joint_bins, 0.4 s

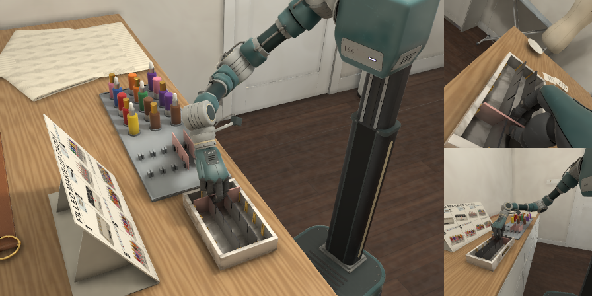R joints 35 32 -44 87 70 -63 -44, 544 -57 55, 4 4 -100, 31 95 5, 0, tips 15 40 124, 24 53 125, 6 54 125, -10 42 56, -22 42 51. Torso joints 818. Base. Camera 1141 661 913, -52 -61 -60, -77 64 2

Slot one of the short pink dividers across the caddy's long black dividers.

128 128 128 128 128 128 128 8 127 120 130 129 133 129 128 132 129 128 128 127 128 128 128 128 128 128 128
